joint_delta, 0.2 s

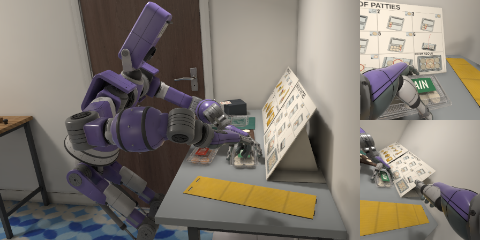R joints 89 87 -51 83 129 -56 -53, 526 -444 159, 24 20 -95, 76 57 31, 0, tips 64 96 80, 23 80 105, 4 84 111, -13 78 106. L joints 89 18 -72 100 25 -62 92, 560 -127 28, 5 -57 -82, -100 -3 -4, 96, tips 15 7 125, 24 -110 120, 2 -109 122, -13 -121 113. Torso joints 331. Base. Camera 544 -1234 545, -19 94 -30, 98 17 -9

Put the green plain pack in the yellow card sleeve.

R500500500500501500499500t501500499i500500501m500500500r500500499 L535481505521532459501489t500487503i499507502m501506501r500500500 B500500500
